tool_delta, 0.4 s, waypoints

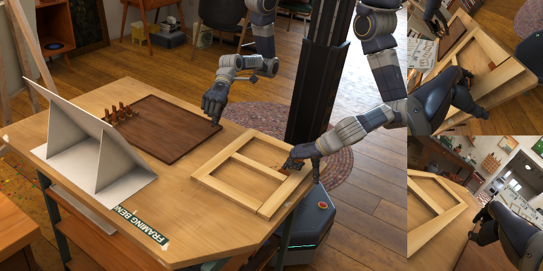R 63 690 1089, -15 91 -38, -32 -41 -85, 12, tips 14 28 124, 16 66 125, 6 44 74, -10 40 66, -22 39 60. L 334 764 917, -3 100 -8, 79 -2 -61, 67, tips 15 9 124, 15 -103 125, 6 -44 74, -10 -40 66, -22 -39 60. Base. Camera 778, 2 56 83, 100 -3 0

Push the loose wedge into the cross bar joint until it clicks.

R384479486491480454501t500501500i500499500m500500500r500501499l501501499 L482499501500500500499t501500500i500501501m500500500r500500499l500500500 B500500500
